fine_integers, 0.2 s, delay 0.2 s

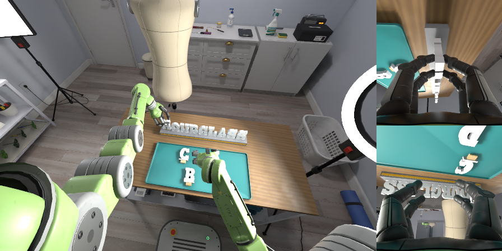R 456 -24 156, 62 9 -78, -19 98 -3, 65, tips 19 -41 147, 18 40 147, -18 40 146, -18 -40 147. L 671 230 115, 8 -37 -93, 100 1 8, 9, tips 18 11 146, 18 -14 146, -18 -14 146, -18 11 146. Base. Camera 108 11 838, 60 8 -79, 14 -99 0
45552,-2446,15594,-2528,24565,428,6473,1874,-4070,14662,1842,4003,14697,-1842,3952,14643,-1842,-3978,14671,67097,23010,11481,19836,19795,-3015,886,1841,1104,14555,1842,-1382,14561,-1842,-1357,14575,-1842,1142,14570,0,0,0

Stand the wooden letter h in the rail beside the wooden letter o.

45533,-2449,15599,-2528,24565,429,6420,1875,-4046,14660,1842,3970,14694,-1842,3916,14681,-1842,-4012,14674,67077,23076,10486,19829,19789,-3000,0,1835,-2148,12462,1842,3101,11233,-1842,2997,11431,-1842,-3060,11470,-13,-18,-1
